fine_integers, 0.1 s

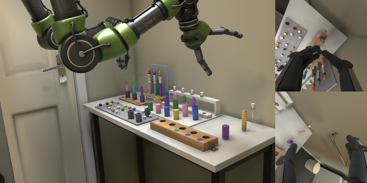R 579 -348 300, 78 -24 -58, 47 -39 79, 126, tips 0 -75 146, 12 74 147, -12 74 147. L 642 352 189, 5 4 -100, 86 50 6, 4, tips 0 11 145, 12 -11 146, -12 -11 146. Base. Camera -174 -952 416, 55 80 -24, 81 -58 -7
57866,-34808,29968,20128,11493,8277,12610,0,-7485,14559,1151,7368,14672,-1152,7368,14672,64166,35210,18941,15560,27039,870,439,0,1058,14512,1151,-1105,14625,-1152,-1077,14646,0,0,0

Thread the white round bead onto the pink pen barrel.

57853,-34803,29972,20128,11492,8276,12610,0,-7483,14560,1152,7360,14675,-1151,7360,14675,64951,36024,19142,15552,27025,924,0,0,620,14415,1151,-912,14578,-1151,-718,14525,0,15,3
